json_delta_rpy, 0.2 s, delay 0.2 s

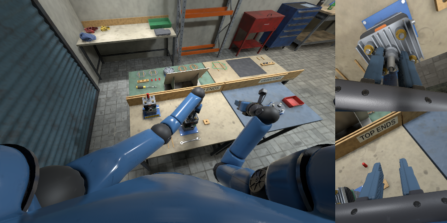R 521 -437 378, 78 -12 -62, -15 -99 -1, 31. L 544 -174 211, 0 0 -100, -42 -91 0, 28. Base. Head 0 56. Camera 102 0 907, 56 0 -83, 0 -100 0

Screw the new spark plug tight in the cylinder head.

{"left": {"rotation": {"roll": 0.0, "pitch": 0.0, "yaw": 24.8}}}
